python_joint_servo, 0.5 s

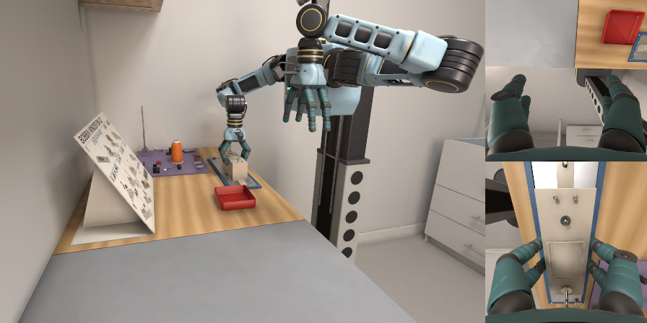R joints 60 39 -87 124 -119 89 -95, 328 -84 69, 1 0 -100, 100 -1 1, 52, tips 19 -34 130, 19 34 131, -19 34 131, -19 -34 131. L joints 97 103 -75 137 -75 106 -54, 285 361 292, 0 0 -100, 0 -100 0, 112, tips 19 66 131, 19 -66 131, -19 -66 131, -19 66 131. Torso joints 752. Base. Camera 658 1001 406, -30 -91 -29, -95 31 2
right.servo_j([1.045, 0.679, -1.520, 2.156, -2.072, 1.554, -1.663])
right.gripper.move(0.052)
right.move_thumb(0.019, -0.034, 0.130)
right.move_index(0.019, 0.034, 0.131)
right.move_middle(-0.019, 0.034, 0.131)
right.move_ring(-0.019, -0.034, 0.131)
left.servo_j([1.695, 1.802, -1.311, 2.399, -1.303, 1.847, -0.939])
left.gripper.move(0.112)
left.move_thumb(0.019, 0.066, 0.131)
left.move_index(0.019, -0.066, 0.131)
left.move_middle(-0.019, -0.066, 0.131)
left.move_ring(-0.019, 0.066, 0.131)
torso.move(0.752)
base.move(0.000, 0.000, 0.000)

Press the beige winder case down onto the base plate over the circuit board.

right.servo_j([1.044, 0.681, -1.521, 2.154, -2.071, 1.552, -1.666])
right.gripper.move(0.037)
right.move_thumb(0.019, -0.018, 0.128)
right.move_index(0.019, 0.010, 0.125)
right.move_middle(-0.019, 0.010, 0.125)
right.move_ring(-0.019, -0.011, 0.125)
left.servo_j([1.695, 1.794, -1.310, 2.395, -1.302, 1.850, -0.934])
torso.move(0.751)
